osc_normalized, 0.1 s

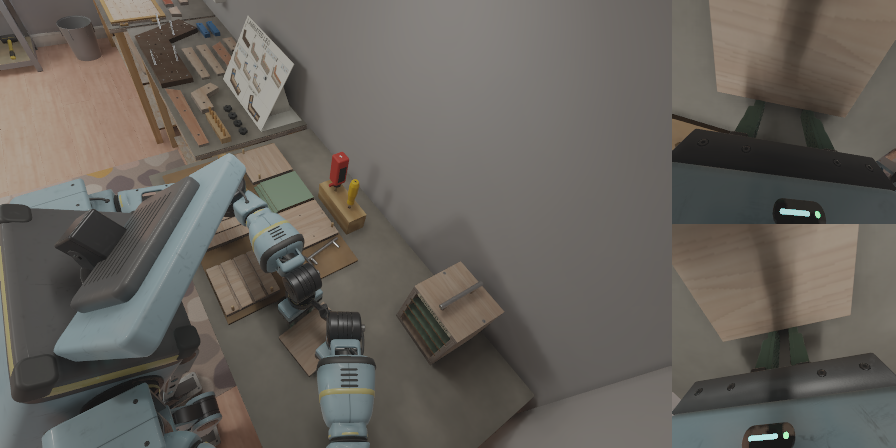R 490 -257 16, 1 -3 -100, 99 17 0, 14. L 464 -110 15, 0 1 -100, -98 -18 0, 51. Base. Camera 266 -427 944, 39 46 -79, 84 -53 11

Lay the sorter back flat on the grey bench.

[0.001, -0.001, -0.012, 0.000, 0.000, 0.000, 0.74, -0.002, 0.002, -0.013, 0.000, 0.000, 0.000, 0.09, 0.000, 0.000, 0.000]
